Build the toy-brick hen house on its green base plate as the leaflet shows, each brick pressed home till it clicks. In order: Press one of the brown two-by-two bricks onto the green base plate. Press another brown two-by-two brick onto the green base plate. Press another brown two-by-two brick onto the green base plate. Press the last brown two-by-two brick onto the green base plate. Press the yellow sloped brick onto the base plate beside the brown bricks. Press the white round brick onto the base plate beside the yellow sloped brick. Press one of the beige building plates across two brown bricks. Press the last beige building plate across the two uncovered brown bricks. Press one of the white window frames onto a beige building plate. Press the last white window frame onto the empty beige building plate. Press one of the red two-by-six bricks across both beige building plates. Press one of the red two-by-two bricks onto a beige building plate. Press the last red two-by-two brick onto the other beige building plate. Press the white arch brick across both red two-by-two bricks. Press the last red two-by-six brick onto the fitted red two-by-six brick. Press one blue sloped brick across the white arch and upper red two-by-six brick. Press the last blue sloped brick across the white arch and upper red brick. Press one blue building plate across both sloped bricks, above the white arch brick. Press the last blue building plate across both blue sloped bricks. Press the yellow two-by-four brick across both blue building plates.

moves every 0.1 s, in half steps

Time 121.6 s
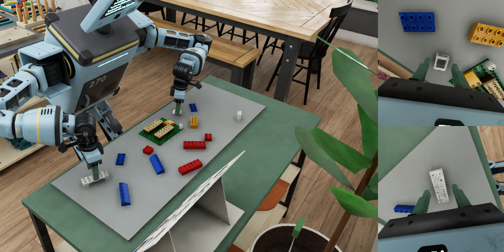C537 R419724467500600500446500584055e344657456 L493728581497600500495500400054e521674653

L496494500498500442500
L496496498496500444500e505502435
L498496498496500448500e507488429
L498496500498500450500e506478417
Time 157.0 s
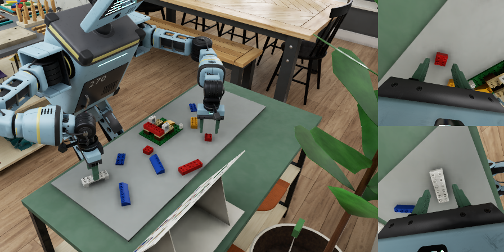C537 R419724467500600500446500584055e344656456 L529723534500600500400500503055e519661610

hold
hold
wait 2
L500508500
L500516502
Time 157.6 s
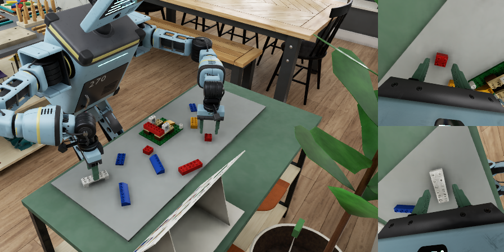C537 R419724467500600500446500584055e344656456 L529724534500600500400500503055e519661610

L500524502
L500526502500500500486
L500524500
L500520500
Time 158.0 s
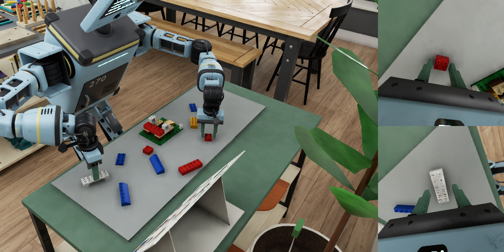C537 R419724467500600500446500584055e344656456 L529729534500600500400500503041e518664610

L500514500
hold
L500502500
L500500500500500500460
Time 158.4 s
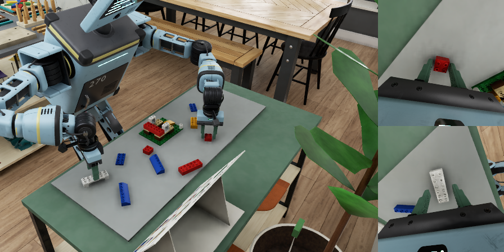C537 R419724467500600500446500584055e344656456 L529731535500600500400500503039e518665610

hold
hold
hold
L500498500
L498488500
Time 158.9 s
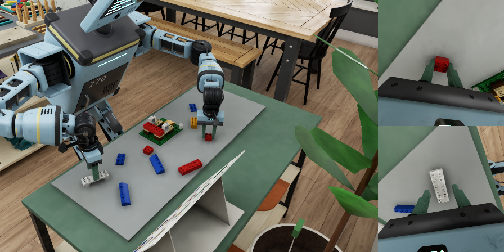C537 R419724467500600500446500584055e344656456 L529730535500600501400500503031e518665610

L496472500
L488448501500504500500
L476430506500510500500e507460512
L453428512500520500500e507456517
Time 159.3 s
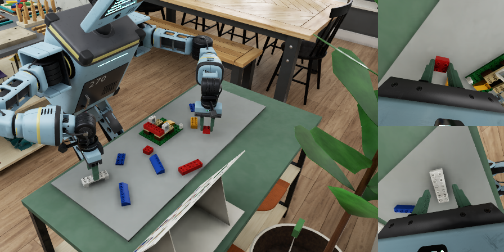C537 R419724467500600500446500584055e344657456 L525718535500600500400500508031e519660611

L429436515500528500500e505464518
L415450518500534500500e505476518
L409466519500538502500e503480508
L405480521502538502500
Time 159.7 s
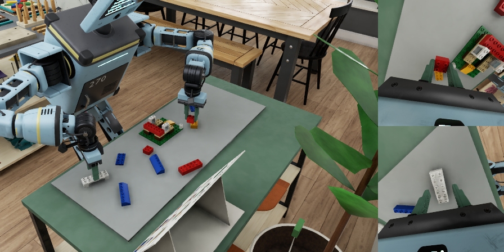C537 R419724467500600500446500584055e344657456 L506709539501600500406501533031e520654615

L405482519500538502500
L411494521500536502500
L423498518500532502500
L441506513502524500500
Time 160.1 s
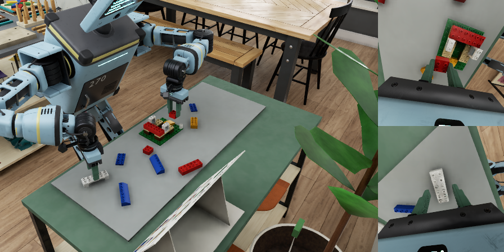C537 R419724467500600500446500584055e344656456 L489707543500600500417500556031e520653614

L460512507502516500500
L478514504500508502500
L492512501
L500508500
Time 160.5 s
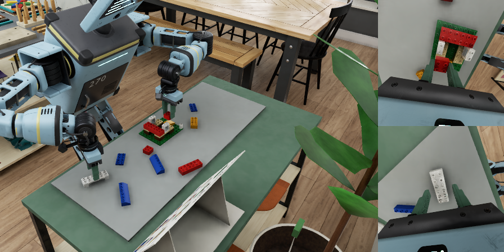C537 R419724467500600500446500584055e344656456 L484710544500600500420500560031e519655612

hold
hold
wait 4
L502502502
L504506504
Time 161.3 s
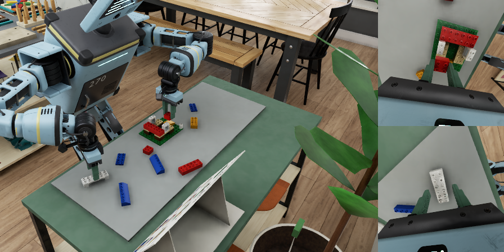C537 R419724467500600500446500584055e344656456 L485710544500600500420500560031e520655613

L504516504e502502506
L502524502
L500532500
L498536500
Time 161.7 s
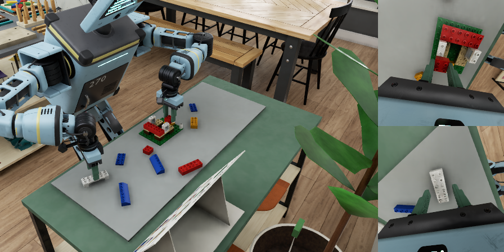C537 R419724467500600500446500584055e344657456 L485716544500600500420500560031e520657613

L498534500
L500526500
L498516498
L498508496
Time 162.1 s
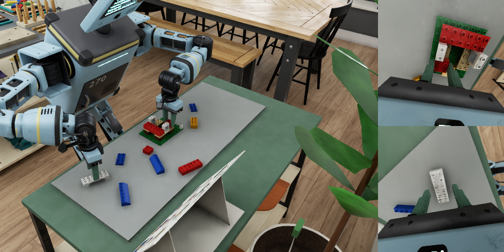C537 R419724467500600500446500584055e344657456 L485721544500600500420500560031e520660613

L498504496
L500504498
L500512500
L500520500
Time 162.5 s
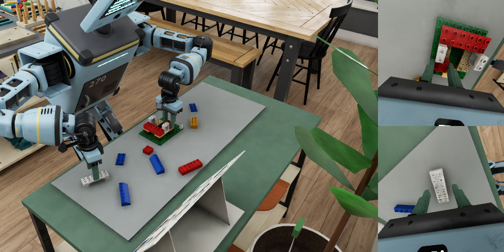C537 R419724467500600500446500584055e344656456 L485722544500600500420500560031e519661612

L498528500
L498530500
hold
hold
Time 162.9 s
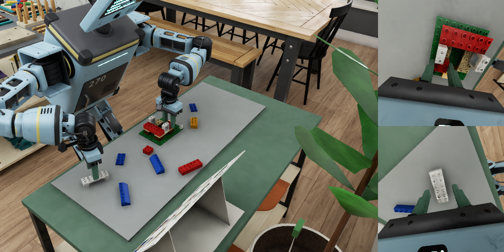C537 R419724467500600500446500584055e344656456 L485723544500600500420500560031e519661612

L500518500
L500508500
L500506500
hold
hold
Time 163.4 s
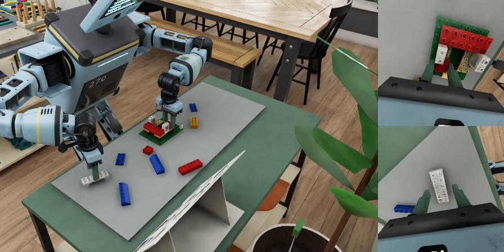C537 R419724467500600500446500584055e344657456 L485723544500600500420500560031e519661612

hold
L500506500500502500513
hold
hold
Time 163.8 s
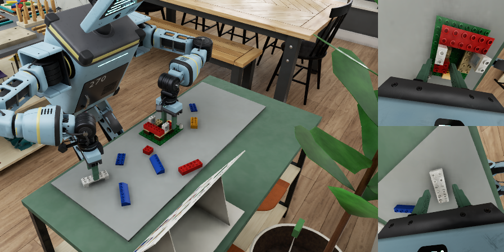C537 R419724467500600500446500584055e344657456 L485724544500600500421500561044e519662612

hold
L498494500
L500484500e500484498
L500468500
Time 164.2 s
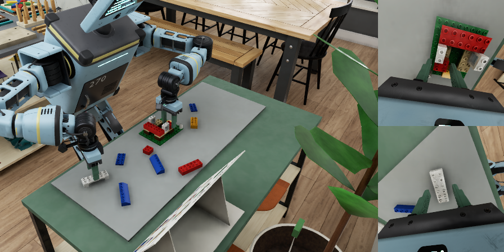C537 R419724467500600500446500584055e344657456 L485721544500600500421500561044e519660612

L500452500
L498448496
L495460490500498500500
L488476477500496500511
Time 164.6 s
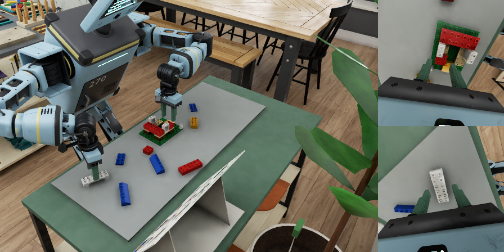C537 R419724467500600500446500584055e344656456 L484712543500600500420500560044e519655612

L475490460
L463498441500496500500
L454502425500494500500e462496423
L449506416500492500500e451498413
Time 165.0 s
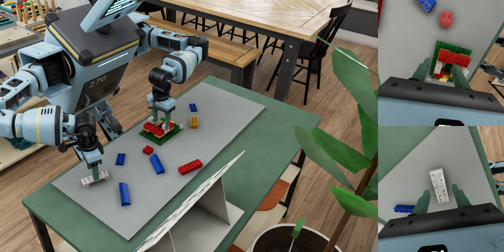C537 R419724467500600500446500584055e344656456 L476711529500600500418500557055e514655599

L447512414500492500500e445506416
L452522421500492500500e444514424
L459532431498494500500e449518438
L470538450498496500500
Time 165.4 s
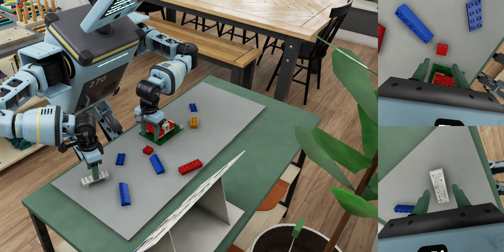C537 R419724467500600500446500584055e344657456 L467716514500600501415500553055e502657582

L482536469
L491528485
L496522494
L500512498
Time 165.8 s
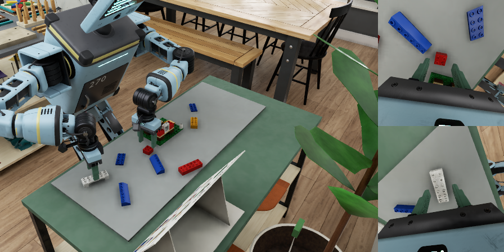C537 R419724467500600500446500584055e344657456 L464722510500600500415500552055e498661578

hold
hold
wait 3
L500508502500498500500
L500518502
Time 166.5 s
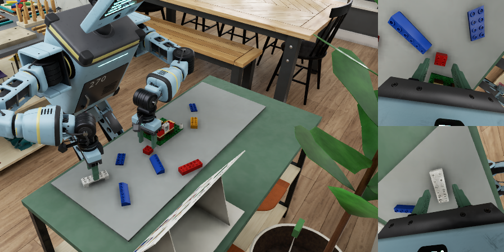C537 R419724467500600500446500584055e344657456 L464723510500600500414500552055e498662579

L502526502500498500500
L502530500500498500486
L502528500
L500522500
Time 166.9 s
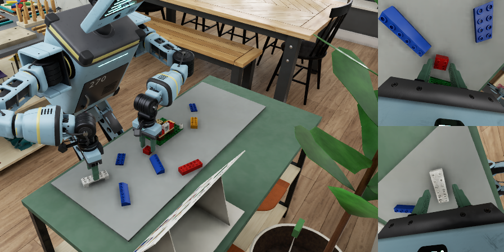C537 R419724467500600500446500584055e344657456 L465729510500600500414500551041e498665579

L500514500
L500506500
L500502500
L500500500500500500460
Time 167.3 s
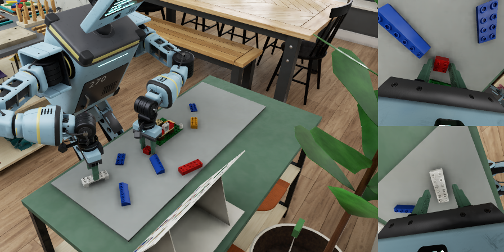C537 R419724467500600500446500584055e344657456 L465731510500600500414500551041e498666579

hold
L500500500
hold
L500498500
L500490500
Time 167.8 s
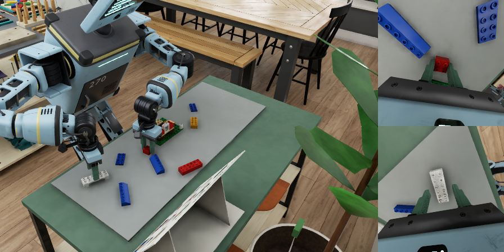C537 R419724467500600500446500584055e344657456 L465731510500600500414500551031e498666579

L500476502
L501454508e508468505
L503434518
L509428541500502500500
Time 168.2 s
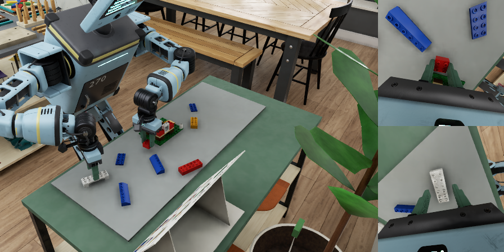C537 R419724467500600500446500584055e344656456 L465721512500600500414500551031e500660580

L513432565500506500500
L517444585500508500500
L515460597502508500500e552472572
L516476601502508500500
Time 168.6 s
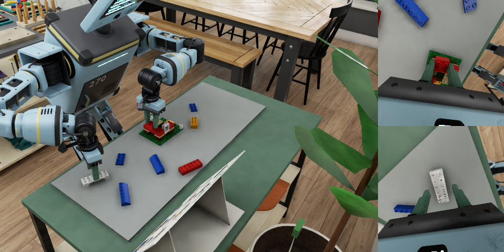C537 R419724467500600500446500584055e344656456 L468710529500600499416501555031e510654593

L518484601502508500500
L517492593502508502500
L514498579502506502500
L508508558502504500500
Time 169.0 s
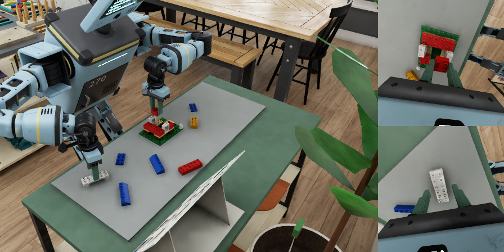C537 R419724467500600500446500584055e344656456 L471707548500600499420500559031e518653609

L505514536
L503514518
L503512508
hold
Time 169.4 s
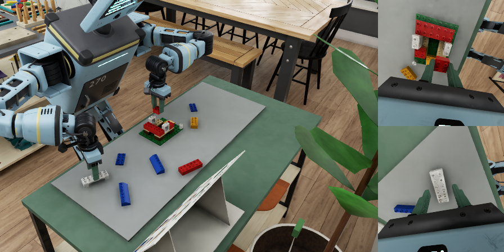C537 R419724467500600500446500584055e344656456 L472710553500600500420500560031e520654613

L500502500
L500500500500502500500
hold
hold
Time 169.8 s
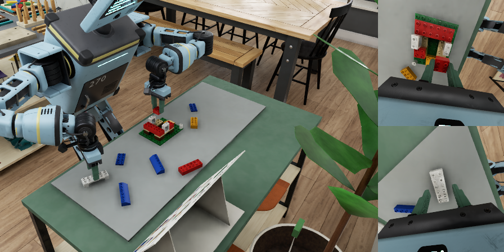C537 R419724467500600500446500584055e344656456 L472710554500600500421500561031e520655614

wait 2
L502502502
L502506506
L502516506
L500526502e502508504
